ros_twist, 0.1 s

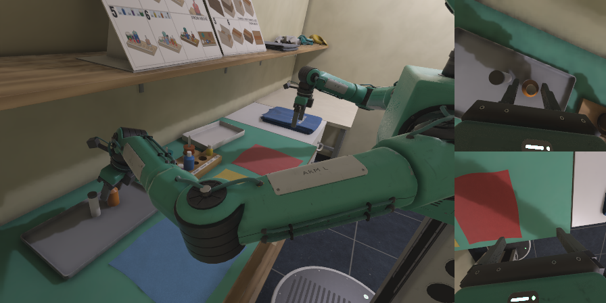R 446 -367 163, 0 0 -100, 0 -100 0, 110. L 794 380 53, 41 9 -91, 21 -98 -1, 48. Base. Camera 237 743 546, 39 -79 -48, -86 -49 10

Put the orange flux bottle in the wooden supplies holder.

right_twist: {linear: {x: 0.000, y: 0.000, z: 0.000}, angular: {x: 0.00, y: 0.00, z: 0.00}}
right_gripper: {position: 0.110}
left_twist: {linear: {x: 0.003, y: 0.003, z: 0.000}, angular: {x: 0.00, y: 0.00, z: 0.00}}
left_gripper: {position: 0.043}
cmd_vel: {linear: {x: 0.000, y: 0.000}, angular: {z: 0.00}}
